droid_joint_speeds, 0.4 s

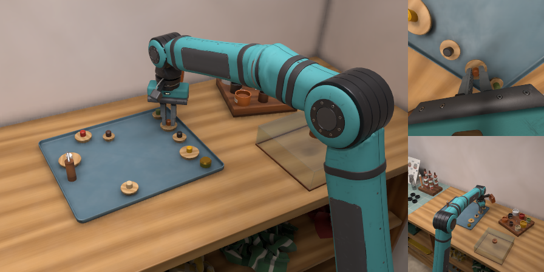R joints -31 16 90 0 75 44, 702 389 30, 0 -1 -100, 22 97 -1, 15. Base. Camera -353 460 748, 80 -13 -59, -13 -99 4

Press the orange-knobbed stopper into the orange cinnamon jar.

[0.07, -0.05, -0.21, 0.00, 0.26, -0.07, 1.00, 0.000, 0.000, 0.000]
